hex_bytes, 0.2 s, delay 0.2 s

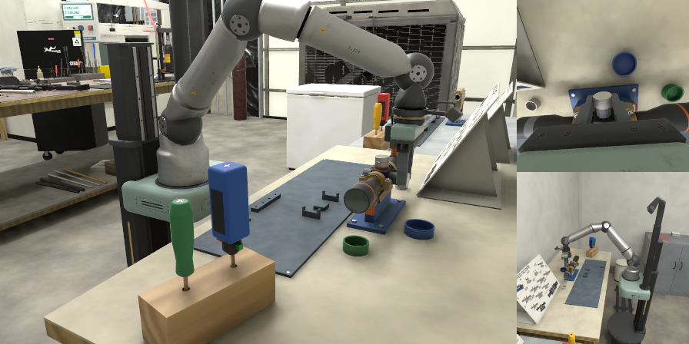R 315 282 864, 0 100 0, -51 0 -86, 33. Base. Camera 378, 0 30 96, 100 2 0

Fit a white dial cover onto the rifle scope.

7B07FE7FE800800800CAD800800800
